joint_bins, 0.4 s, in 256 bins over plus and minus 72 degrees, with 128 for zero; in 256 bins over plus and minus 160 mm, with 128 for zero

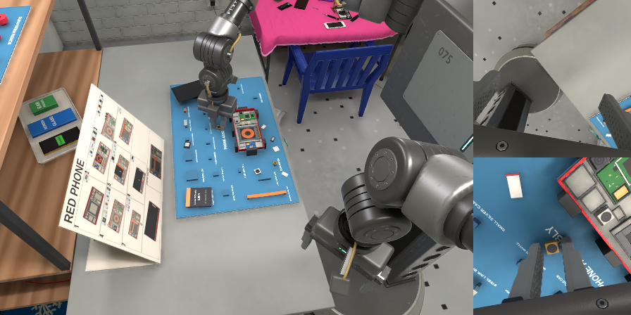R joints 91 46 -121 94 -60 -2 80, 507 -380 24, 0 0 -100, -85 53 0, 22. L joints 124 27 -117 133 -62 15 -132, 402 190 244, 0 0 -100, 59 -81 0, 110. Torso joints 755. Base. Camera 623 349 836, -14 -58 -80, -97 23 0

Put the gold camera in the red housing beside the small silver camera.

128 128 128 128 128 128 128 18 128 128 128 128 128 128 128 255 128 128 128 128
